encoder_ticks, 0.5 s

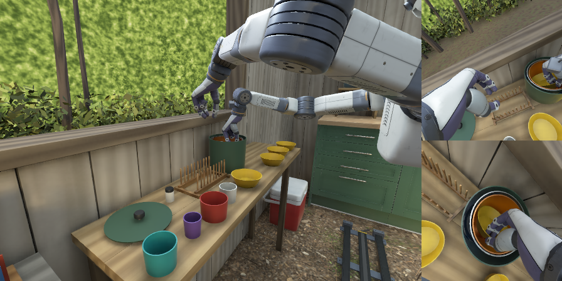R joints 77 10 -67 63 59 -91 41, 647 -32 124, -39 -3 -92, 92 8 -39, 1, tips 15 39 125, 24 55 125, 7 55 126, -10 43 56, -22 41 51. L joints 112 49 -101 95 86 -59 55, 637 193 285, 0 -26 -97, -100 0 0, 20, tips 15 -29 124, 24 -64 125, 6 -64 125, -10 -40 66, -21 -39 60. Torso joints 655. Base. Camera 227 785 362, 55 -80 -24, -82 -57 0
2921,2167,1289,2761,2720,1012,2518,1,15,39,125,24,55,125,7,55,126,-10,43,56,-22,41,51,3322,2604,893,3124,3022,1377,2668,20,15,-29,124,24,-64,125,6,-64,125,-10,-40,66,-21,-39,60,655,0,0,2048

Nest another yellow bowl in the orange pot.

2924,2158,1291,2737,2726,1010,2505,13,15,33,124,24,60,125,6,61,126,-10,41,64,-21,39,57,3321,2604,894,3123,3023,1377,2668,20,15,-29,124,24,-64,125,6,-64,125,-10,-40,66,-22,-39,60,655,0,0,2048
